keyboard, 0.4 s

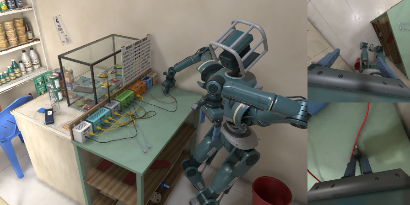R 125 1004 1774, -15 98 16, 74 0 67, 19. L 238 626 796, 0 100 0, -27 0 96, 110. Base. Camera 1800, 1 53 85, 100 -2 0

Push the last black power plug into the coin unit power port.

R> a10 f5 w11 x19
